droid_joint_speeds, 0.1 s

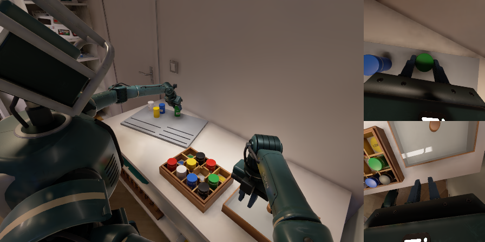R joints 102 48 -101 101 -83 87 -143, 469 -223 1011, 0 0 -100, 26 -97 0, 20. L joints 73 51 -76 46 67 -54 28, 643 561 921, 46 25 -85, 48 -88 0, 43. Torso joints 419. Base. Camera 127 -414 1500, 42 74 -53, 88 -48 2

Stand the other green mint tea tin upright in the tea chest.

[0.00, 0.01, 0.00, 0.01, 0.00, 0.00, 0.00, 0.82, 0.05, 0.12, -0.01, 0.28, -0.08, -0.13, 0.17, 0.70, 0.001, 0.000, 0.000, 0.00]
